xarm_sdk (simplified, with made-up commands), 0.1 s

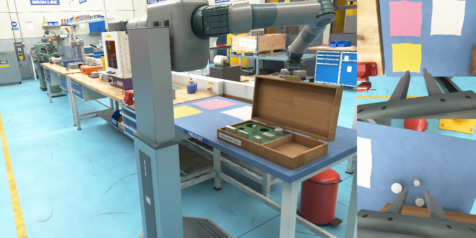R 625 -173 157, -5 0 -100, 0 -100 0, 54. L 360 440 368, 0 0 -100, 15 -99 0, 41. Base. Camera -699 -1171 566, 50 82 -30, 84 -53 -5
right.set_servo_cartesian([625.4, -172.9, 156.9, 180.0, 3.1, 0.1])
right.set_gripper_position(359)
left.set_servo_cartesian([360.2, 439.9, 367.8, -179.9, 0.2, 8.5])
left.set_gripper_position(269)
base.move(0.0, 0.0, 0.0)

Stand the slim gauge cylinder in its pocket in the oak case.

right.set_servo_cartesian([625.1, -173.3, 117.1, 180.0, 2.8, 0.1])
left.set_servo_cartesian([360.3, 439.8, 367.9, -179.9, 0.2, 8.5])
base.move(0.1, 0.0, 0.0)
